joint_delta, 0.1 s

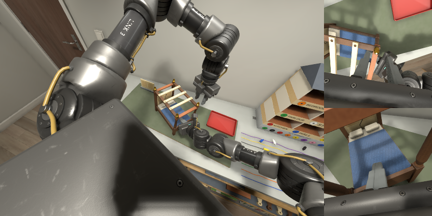R joints 66 -7 -122 82 6 -30 -94, 451 240 901, 35 78 -52, 91 -41 -1, 0. L joints 115 23 -125 106 -60 16 -22, 514 199 1083, 0 0 -100, -21 -98 0, 35. Torso joints 845. Base. Head 46 53. Camera 97 51 1533, 42 43 -80, 72 -69 0

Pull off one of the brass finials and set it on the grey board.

R495493499479473510512501 L498500497487501505488500 T499 B500500500
